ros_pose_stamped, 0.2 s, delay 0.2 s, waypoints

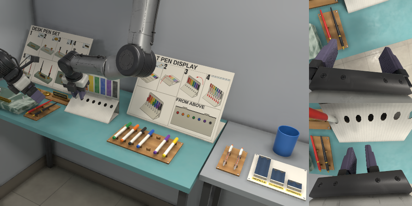R 105 54 118, 37 1 -93, -7 -100 -4, 23. L -7 189 149, 46 -38 -80, -64 -77 0, 94. Base. Camera -965 -429 689, 88 13 -46, 18 -98 7
right_pose: {position: {x: 0.1053, y: 0.0542, z: 0.1176}, orientation: {x: -0.981, y: 0.038, z: -0.189, w: 0.011}}
right_gripper: {position: 0.0228}
left_pose: {position: {x: -0.0068, y: 0.1894, z: 0.1489}, orientation: {x: 0.892, y: -0.322, z: 0.298, w: 0.107}}
left_gripper: {position: 0.0936}
base: {forward: 0.0000, left: 0.0000, turn_left: 0.000}

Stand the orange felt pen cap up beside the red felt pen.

right_pose: {position: {x: 0.0626, y: -0.0451, z: 0.1176}, orientation: {x: -0.997, y: 0.069, z: 0.017, w: 0.028}}
left_pose: {position: {x: -0.0059, y: 0.1890, z: 0.1488}, orientation: {x: 0.892, y: -0.322, z: 0.299, w: 0.107}}
base: {forward: 0.0001, left: 0.0002, turn_left: -0.001}
